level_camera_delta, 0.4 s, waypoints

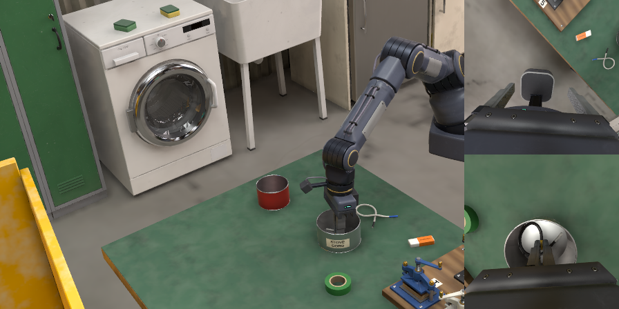R 139 1151 1458, -6 99 -8, -22 7 97, 5. L 547 924 1498, 0 100 0, -94 0 34, 110. Camera 1177, -6 52 85, 99 12 0

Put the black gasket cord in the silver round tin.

R497500516497546497496 L500500500500500500500
